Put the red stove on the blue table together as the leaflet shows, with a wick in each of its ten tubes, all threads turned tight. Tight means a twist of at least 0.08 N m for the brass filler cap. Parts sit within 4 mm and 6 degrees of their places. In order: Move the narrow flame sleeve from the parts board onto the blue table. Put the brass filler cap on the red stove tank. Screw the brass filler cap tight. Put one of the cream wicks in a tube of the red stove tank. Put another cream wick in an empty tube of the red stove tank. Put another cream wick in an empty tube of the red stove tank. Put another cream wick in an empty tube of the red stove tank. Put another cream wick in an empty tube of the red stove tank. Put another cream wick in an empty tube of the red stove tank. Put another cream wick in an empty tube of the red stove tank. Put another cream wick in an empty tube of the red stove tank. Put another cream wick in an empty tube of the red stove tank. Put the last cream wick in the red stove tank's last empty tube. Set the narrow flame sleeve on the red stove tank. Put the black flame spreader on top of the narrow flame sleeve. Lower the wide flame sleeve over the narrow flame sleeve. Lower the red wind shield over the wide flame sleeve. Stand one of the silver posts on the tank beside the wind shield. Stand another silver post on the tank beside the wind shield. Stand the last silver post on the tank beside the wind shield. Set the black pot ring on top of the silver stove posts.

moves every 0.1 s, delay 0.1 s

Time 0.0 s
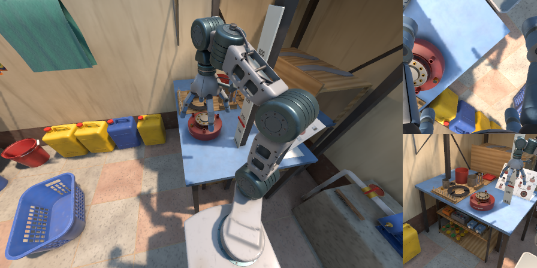C546 R505586363500600500402500480161t500407658i593500658m500593658r407500658e548548311 E489547

hold
E505500
E519501
E539503
E562504
E586506
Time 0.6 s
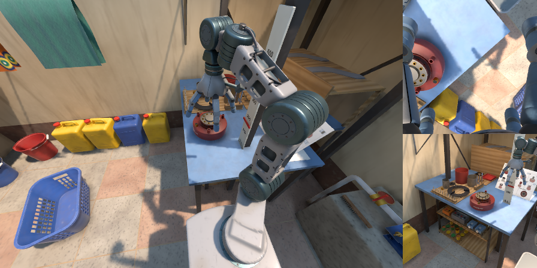C547 R514586362500600500401500486161t500407658i593500658m500593658r407500658e553548308 E493547

E608507
E628508
E645509
E660510
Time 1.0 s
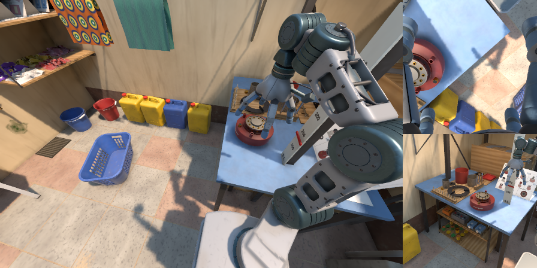C548 R568586346500600500404500529161t500407658i593500658m500593658r407500658e580548280 E517549

E671511
E678511
E682512
E681512
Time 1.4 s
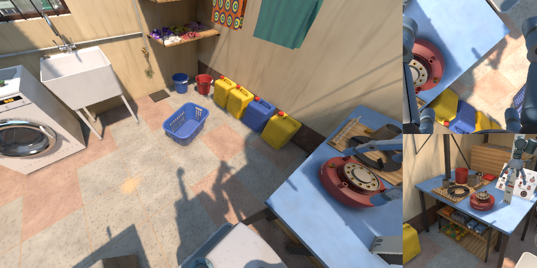C551 R628585274500600500448500585161t500407658i593500658m500593658r407500658e593547217 E559552

E677511
E669511
E658510
E643509
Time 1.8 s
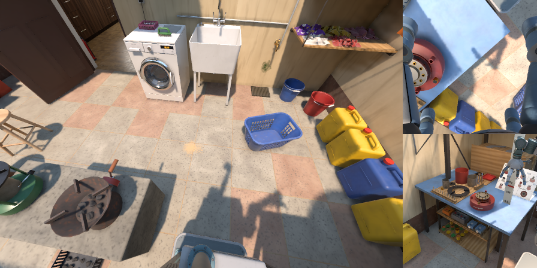C554 R621584175500600500523500597161t500407658i593500658m500593658r407500658e557546158 E604554

E626508
E605507
E583505
E558504
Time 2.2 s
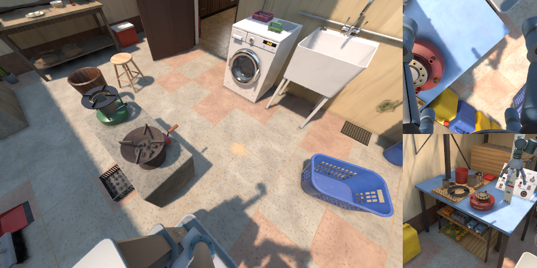C556 R570583119500600500573500569161t500407658i593500658m500593658r407500658e507545141 E637557

E534502
hold
hold
hold
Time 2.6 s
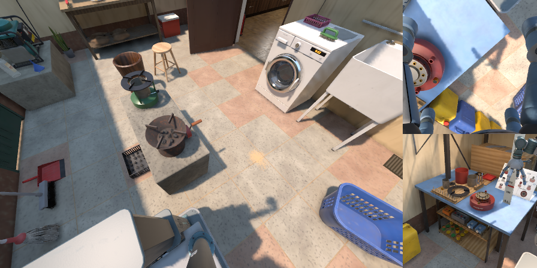C556 R546583108500600500585500553161t500407658i593500658m500593658r407500658e488545143 E649557

hold
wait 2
E498500
E489500
E472499
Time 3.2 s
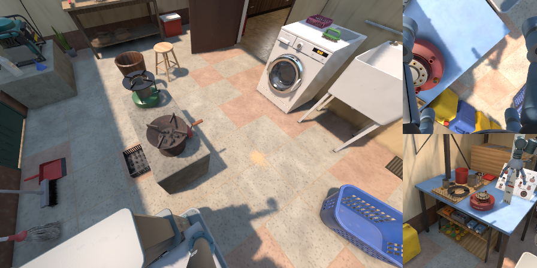C556 R546583108500600500585500553161t500407658i593500658m500593658r407500658e488545143 E649557

E448498
E423497
E398497
E376496
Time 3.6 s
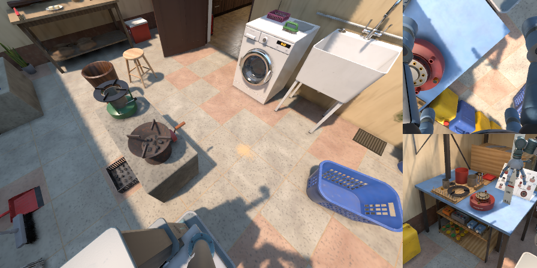C556 R574583122500600500570500571161t500407658i593500658m500593658r407500658e510545142 E635557

E357495
E342495
E330495
E324495
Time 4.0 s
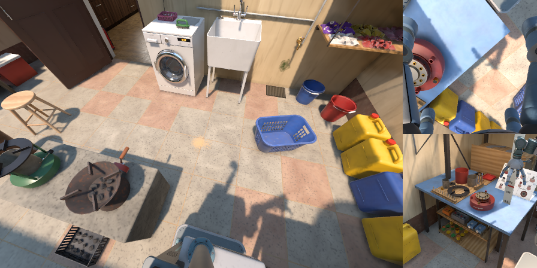C555 R626584184500600500515500599161t500407658i593500658m500593658r407500658e562545163 E599556

E321494
E324494
E331494
E342495
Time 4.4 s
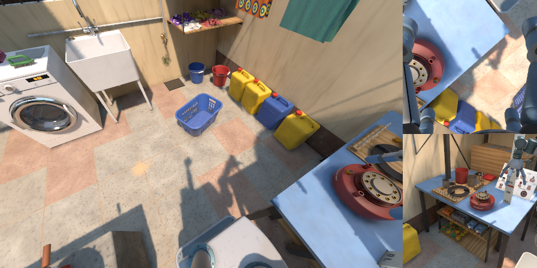C553 R624584284500600500442500581161t500407658i593500658m500593658r407500658e594546224 E555554

E358496
E377496
E399497
E424497
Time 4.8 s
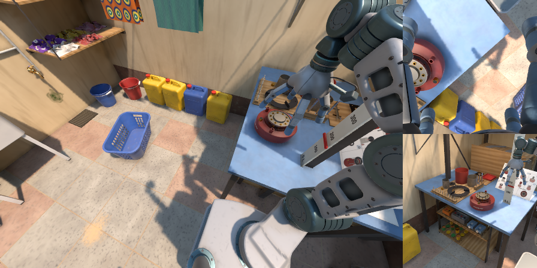C552 R573585344500600500405500533161t500407658i593500658m500593658r407500658e582546278 E520553

E451498
hold
hold
hold
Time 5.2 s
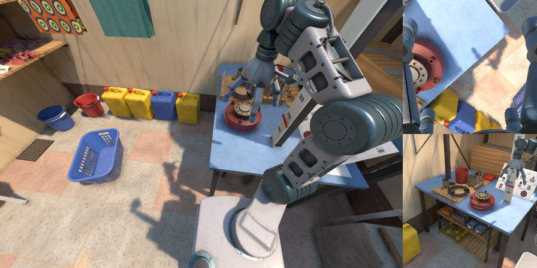C552 R547585356500600500401500512161t500407658i593500658m500593658r407500658e571546294 E507553

hold
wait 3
R500498500
R500491500e500491500
R500483500e500482500
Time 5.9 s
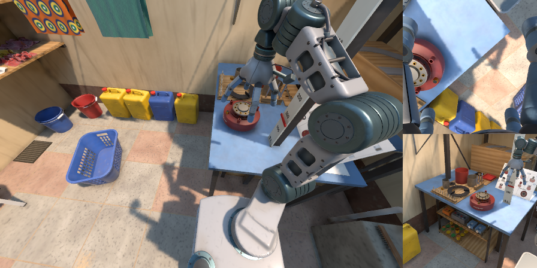C552 R546584357500600500401500511161t500407658i593500658m500593658r407500658e570546294 E507553

R500476500e500477500
R500473500e499478501
R500474500e499478502
R500478500e500479500
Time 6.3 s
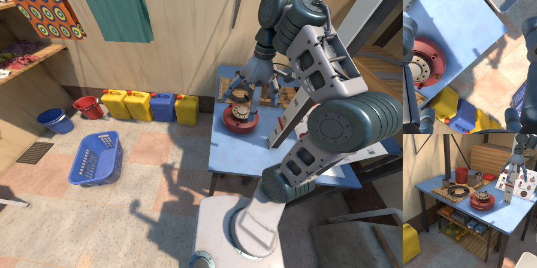C552 R546583357500600500401500511161t500407658i593500658m500593658r407500658e570546295 E507553

R500484500e501479498
R500492500e501485498
hold
hold
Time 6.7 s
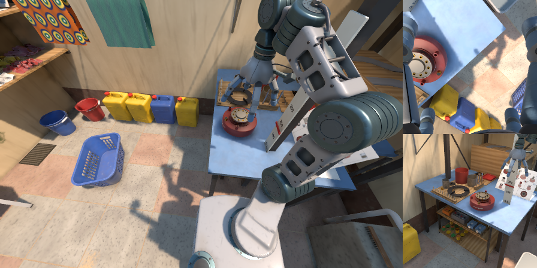C552 R546585357500600500401500511161t500407658i593500658m500593658r407500658e570546294 E507553

hold
hold
R500500500
R500503500
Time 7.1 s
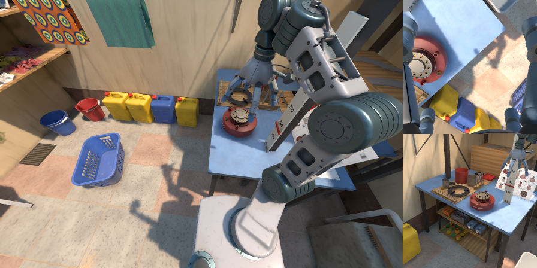C552 R546585357500600500401500511161t500407658i593500658m500593658r407500658e570546294 E507553

R500515500
R500529500t500506500i494500500m500494500r506500500
R500545500t500512500i488500500m500488500r512500500
R500556500t500511500
